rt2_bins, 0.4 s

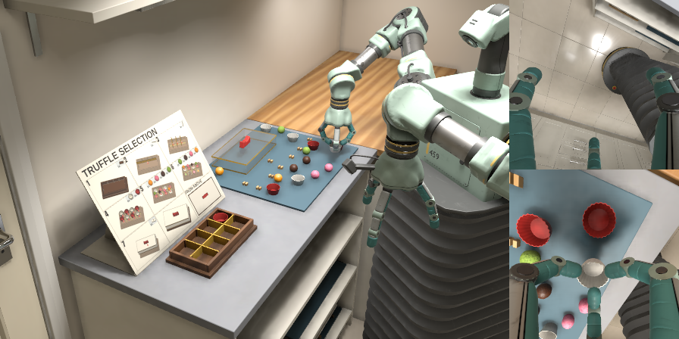R 79 -537 901, 0 0 -100, -46 89 0, 33, tips 0 -26 132, 20 11 132, -20 12 132. L 409 192 1158, 0 0 -100, 0 -100 0, 142, tips 0 82 147, 71 -41 147, -71 -41 147. Base. Camera 1008 903 1786, -35 -79 -50, -92 40 0

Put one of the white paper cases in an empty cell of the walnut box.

0 128 128 131 128 128 128 223 128 128 128 128 128 128 128 128 128 128 128 128 128 128 128 0 128 128 128 128 128 128 128 128 128 128 128 128
